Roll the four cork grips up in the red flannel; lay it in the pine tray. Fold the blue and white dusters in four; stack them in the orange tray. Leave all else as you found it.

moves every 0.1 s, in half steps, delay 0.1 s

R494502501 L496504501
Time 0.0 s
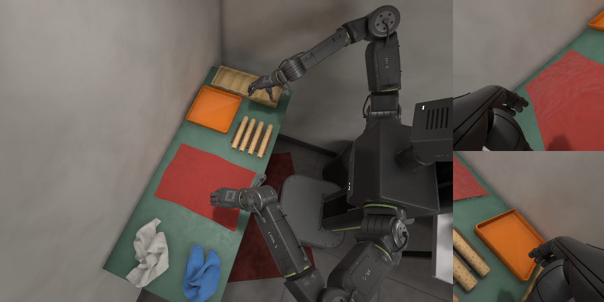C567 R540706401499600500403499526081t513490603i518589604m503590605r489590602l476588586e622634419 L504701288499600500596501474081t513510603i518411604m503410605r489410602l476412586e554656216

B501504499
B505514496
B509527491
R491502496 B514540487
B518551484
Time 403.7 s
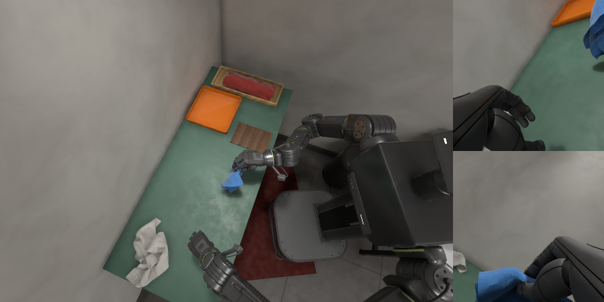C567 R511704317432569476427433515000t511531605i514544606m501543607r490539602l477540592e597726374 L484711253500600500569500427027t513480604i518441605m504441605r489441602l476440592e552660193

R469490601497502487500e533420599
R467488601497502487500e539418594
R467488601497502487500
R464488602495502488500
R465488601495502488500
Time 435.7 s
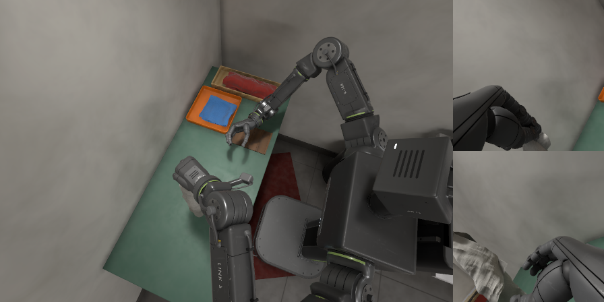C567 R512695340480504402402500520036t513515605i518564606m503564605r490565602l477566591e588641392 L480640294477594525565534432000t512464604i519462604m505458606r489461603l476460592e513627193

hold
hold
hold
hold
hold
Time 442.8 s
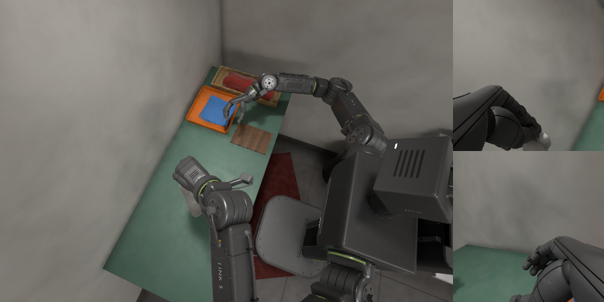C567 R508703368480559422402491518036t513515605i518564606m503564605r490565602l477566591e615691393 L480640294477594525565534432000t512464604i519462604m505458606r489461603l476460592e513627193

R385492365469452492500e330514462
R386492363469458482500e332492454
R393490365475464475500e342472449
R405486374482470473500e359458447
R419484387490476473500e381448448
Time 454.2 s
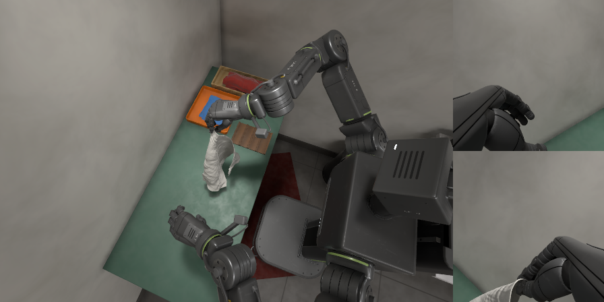C567 R493641325463592490408466519000t512532605i517541605m504540606r490539603l477540592e577628381 L478655268486590542589530465035t513485605i517437606m503437606r490436602l477434592e525637170

R496500493e509486496 L489566470540516471500
R496502493 L491568471538516470500
R496502493 L490568473538516470500
R496502493 L490568475538516470500
L491568479538514470500
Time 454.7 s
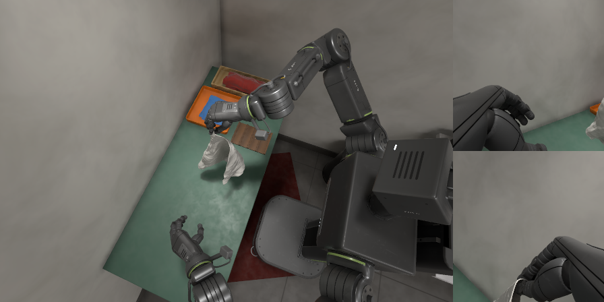C567 R493641323463592490408466519000t512532605i517541605m504540606r490539603l477540592e577626380 L478667263510576565590521461035t513485605i517437606m503437606r490436602l477434592e530652161

R497502495 L492568484539512468500
L492568490539510468500
L493570496539508468500
L492570500538506470500
L491568502536506470500
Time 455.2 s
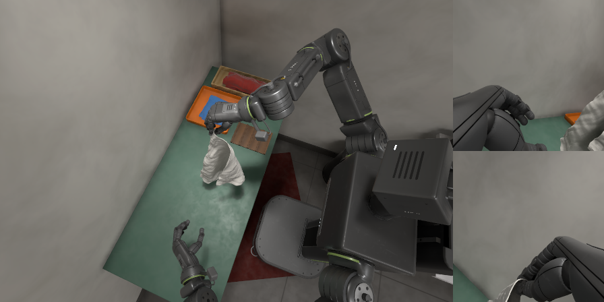C567 R493641323463592490408466519000t512532605i517541605m504540606r490539603l477540592e577626380 L478680262530551581590513459035t513485605i517437606m503437606r490436602l477434592e532660159

L493558504531506475500
L493548502524504479500
L495542503520504484500
L496540501518502484500e505572505
L496546501523504481500e508586508
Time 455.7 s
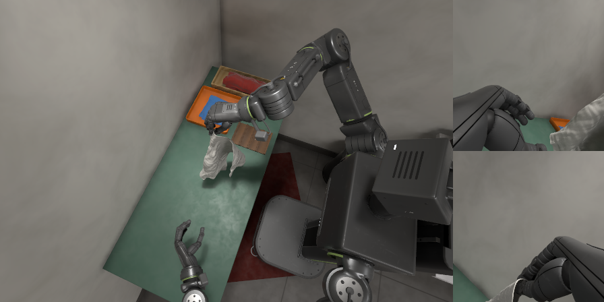C567 R493641323463592490408466519000t512532605i517541605m504540606r490539603l477540592e577626380 L477689263539529587590507457035t513485605i517437606m503437606r490436602l477434592e530668160

L494556499529504476500e513602515
L494558499529504474500e514600520
L496554499526502478500e516586520
L496538499518500484500e513554514
Le507524506
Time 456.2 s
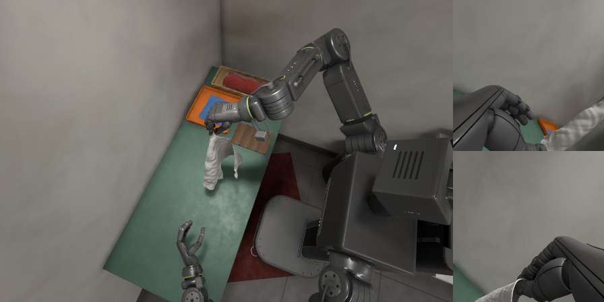C567 R493641323463592490408466519000t512532605i517541605m504540606r490539603l477540592e577626380 L477698264545507589589501455035t513485605i517437606m503437606r490436602l477434592e532688164

hold
hold
hold
hold
hold
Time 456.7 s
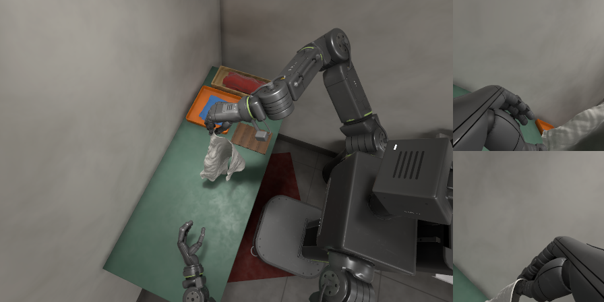C567 R493641323463592490408466519000t512532605i517541605m504540606r490539603l477540592e577626380 L477699264544504590590500456035t513485605i517437606m503437606r490436602l477434592e533692165

hold
hold
hold
hold
hold
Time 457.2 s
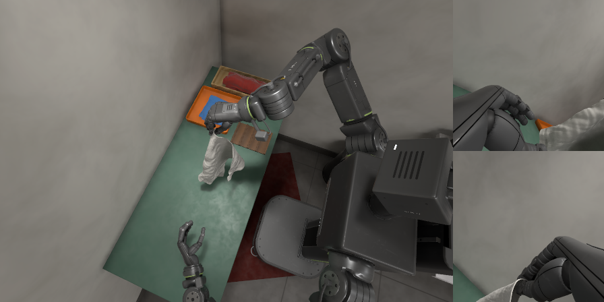C567 R493641323463592490408466519000t512532605i517541605m504540606r490539603l477540592e577626380 L477699264544504590590500456035t513485605i517437606m503437606r490436602l477434592e532692165

hold
hold
hold
hold
hold
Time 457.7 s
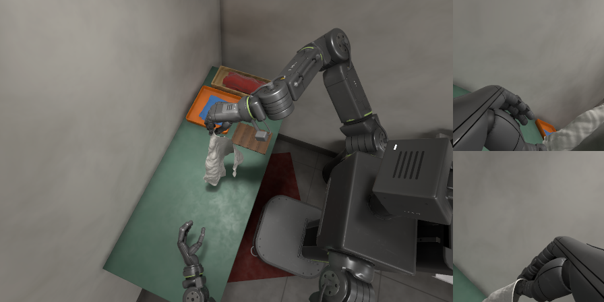C567 R493641323463592490408466519000t512532605i517541605m504540606r490539603l477540592e577626380 L477699264544504590590500456035t513485605i517437606m503437606r490436602l477434592e532692165

hold
hold
hold
hold
hold
